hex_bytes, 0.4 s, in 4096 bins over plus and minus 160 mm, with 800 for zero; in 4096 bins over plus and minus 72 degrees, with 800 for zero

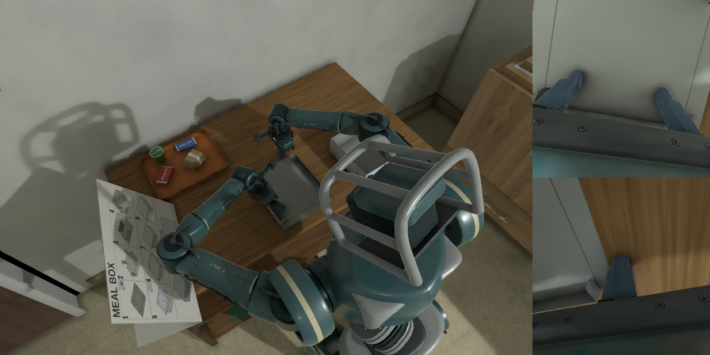R -25 1063 801, -1 100 0, -51 -1 86, 0. L -57 1060 619, 36 91 22, 52 0 -85, 100. Base. Camera 1075, -6 83 55, 100 8 0

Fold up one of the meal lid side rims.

7C776E5CA800800800FFF800800800800800800165800800800
